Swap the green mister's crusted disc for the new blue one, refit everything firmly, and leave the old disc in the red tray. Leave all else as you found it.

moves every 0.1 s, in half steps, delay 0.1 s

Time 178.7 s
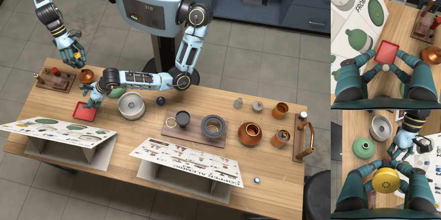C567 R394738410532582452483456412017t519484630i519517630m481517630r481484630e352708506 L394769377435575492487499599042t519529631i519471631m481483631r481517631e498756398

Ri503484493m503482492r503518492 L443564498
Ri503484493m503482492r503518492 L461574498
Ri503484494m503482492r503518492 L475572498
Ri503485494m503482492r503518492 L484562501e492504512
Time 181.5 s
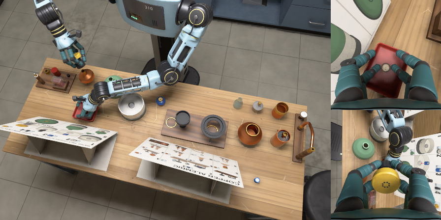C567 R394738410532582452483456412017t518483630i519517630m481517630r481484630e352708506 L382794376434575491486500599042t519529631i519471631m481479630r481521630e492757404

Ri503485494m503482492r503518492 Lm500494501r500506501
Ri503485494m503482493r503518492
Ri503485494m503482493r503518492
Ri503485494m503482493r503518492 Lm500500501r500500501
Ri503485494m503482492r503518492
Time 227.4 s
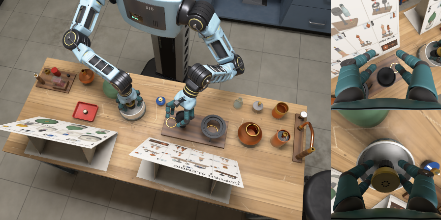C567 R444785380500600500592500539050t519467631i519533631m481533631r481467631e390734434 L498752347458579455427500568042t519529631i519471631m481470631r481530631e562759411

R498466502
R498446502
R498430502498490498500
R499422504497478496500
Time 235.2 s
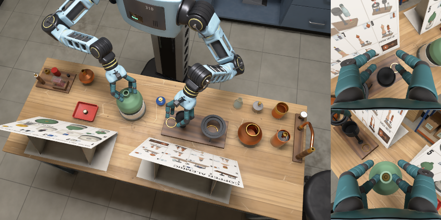C567 R446753377534578447416500446050t519467631i519533631m481520631r481480631e367728450 L498752347458579455427500568042t519529631i519471631m481470631r481530631e562759411

hold
hold
hold
hold
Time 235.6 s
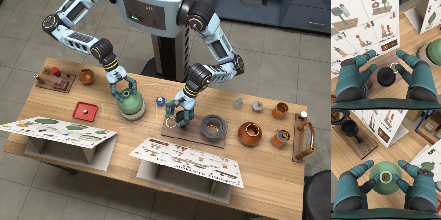C567 R446754377534578447416500446050t519467631i519533631m481520631r481480631e367729450 L498752347458579455427500568042t519529631i519471631m481470631r481530631e562759411

R498500502
R498504500
R496508501
R496510501
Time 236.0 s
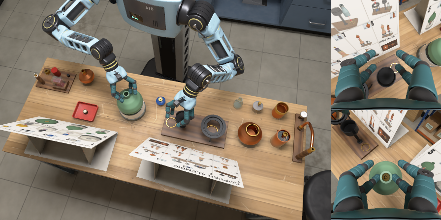C567 R446755377534578447416500446050t519467631i519533631m481520631r481480631e367729451 L498752347458579455427500568042t519529631i519471631m481470631r481530631e562759411

R496510501
R498510500
R500510502
R500510502
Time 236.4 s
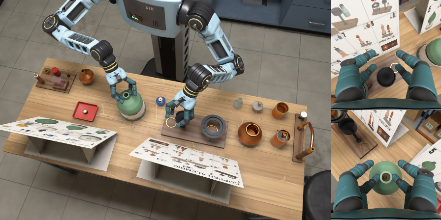C567 R445757377534578447416500446050t519467631i519533631m481520631r481480631e367729451 L498752347458579455427500568042t519529631i519471631m481470631r481530631e562759411

R500510502
R498510502
R498510502
R498510502
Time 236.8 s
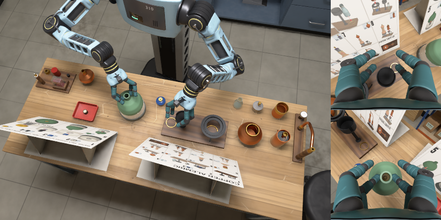C567 R445759377534578447416500446050t519467631i519533631m481520631r481480631e367730451 L498752347458579455427500568042t519529631i519471631m481470631r481530631e562759411

R498510502
R498498502
hold
hold
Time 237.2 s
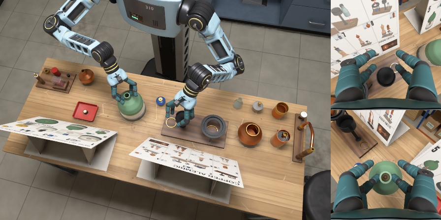C567 R445759377534578447416500446050t519467631i519533631m481519631r481479631e367731452 L498752347458579455427500568042t519529631i519471631m481470631r481530631e562759411

R500498500
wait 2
Rm500500499r500502499
Rm500508500r500491500
Rr500492500
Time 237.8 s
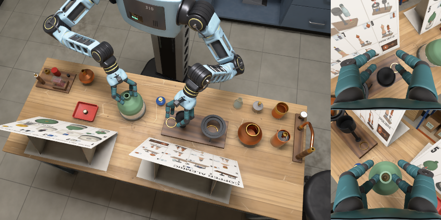C567 R445759377534578447416500446050t519467631i519533631m481521631r481478631e367730451 L498752347458579455427500568042t519529631i519471631m481470631r481530631e562759411

Rm500508500r500492500
Rm500508500r500492500
Rm500504500r500497500
Rr500499500
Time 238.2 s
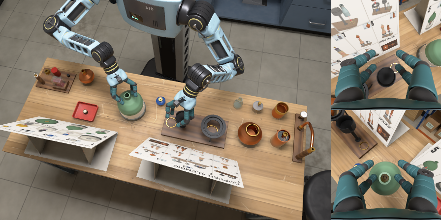C567 R445759377534578447416500446050t519467631i519533631m481529631r481469631e367731451 L498752347458579455427500568042t519529631i519471631m481470631r481530631e562759411

Rr500501500
hold
Rr500501500
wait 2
R498492502
R499480504
R493460505498502500500
R485444509500506500500
R464436516500512500500
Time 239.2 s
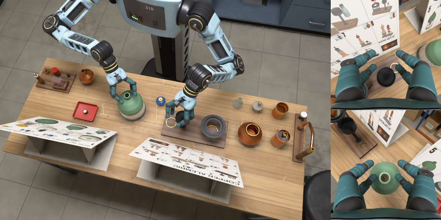C567 R445756377533578447416499446050t519467631i519533631m481530631r481470631e367729451 L498752347458579455427500568042t519529631i519471631m481470631r481530631e562759411

R442438526500518500500
R413452537500524500500
R388468545500528500500
R373484550502530500500
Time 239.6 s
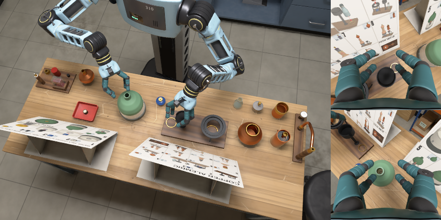C567 R437747380529578444411499453050t519467631i519533631m481530631r481470631e363725455 L498752347458579455427500568042t519529631i519471631m481470631r481530631e562759411

R365492553502530500500
R369498553502530502500
R380500549502526502500
R405500540502522502500
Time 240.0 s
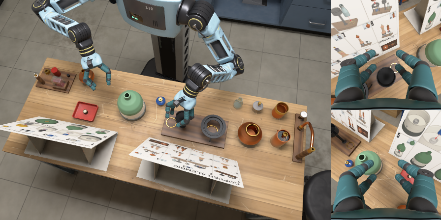C567 R416745387520578440405500468050t519467631i519533631m481530631r481470631e354722473 L498752347458579455427500568042t519529631i519471631m481470631r481530631e562759411

R430500530502516502500
R458500517
hold
hold
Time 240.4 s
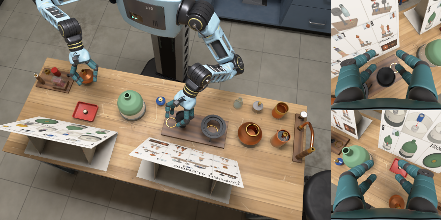C567 R403745392513578439402500478050t519467631i519533631m481530631r481470631e351720485 L498752347458579455427500568042t519529631i519471631m481470631r481530631e562759411

hold
hold
hold
hold
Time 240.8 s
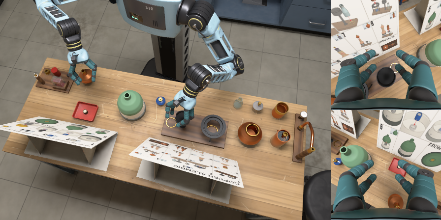C567 R402745393513579440402500479050t519467631i519533631m481530631r481470631e351720486 L498752347458579455427500568042t519529631i519471631m481470631r481530631e562759411

hold
hold
hold
hold
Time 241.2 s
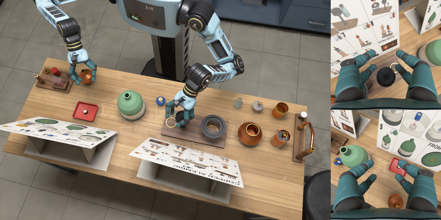C567 R402745393513579440402500479050t519467631i519533631m481530631r481470631e351720486 L498752347458579455427500568042t519529631i519471631m481470631r481530631e562759411

done
